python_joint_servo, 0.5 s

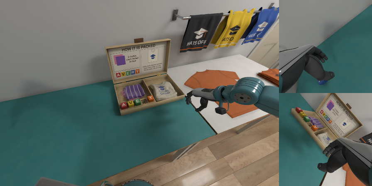R joints 84 58 -87 110 68 -48 19, 519 -201 898, 1 1 -100, 78 62 1, 37, tips 15 21 124, 21 73 125, 4 73 125. L joints 23 116 -78 90 40 4 91, 254 728 872, -1 0 -100, -76 -65 0, 48, tips 15 -15 124, 21 -78 125, 4 -78 125. Torso joints 273. Base. Head 10 47. Camera 161 13 1328, 68 12 -73, 17 -99 0
right.servo_j([1.470, 1.010, -1.514, 1.921, 1.187, -0.838, 0.332])
right.gripper.move(0.037)
right.move_thumb(0.015, 0.021, 0.124)
right.move_index(0.021, 0.073, 0.125)
right.move_middle(0.004, 0.073, 0.125)
left.servo_j([0.402, 2.028, -1.366, 1.562, 0.691, 0.066, 1.595])
left.gripper.move(0.048)
left.move_thumb(0.015, -0.015, 0.124)
left.move_index(0.021, -0.078, 0.125)
left.move_middle(0.004, -0.078, 0.125)
torso.move(0.273)
base.move(0.000, 0.000, 0.000)
head.move(0.169, 0.815)

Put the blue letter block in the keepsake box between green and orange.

left.servo_j([0.340, 1.854, -1.499, 1.165, 0.728, 0.322, 1.633])
left.move_thumb(0.016, -0.015, 0.124)
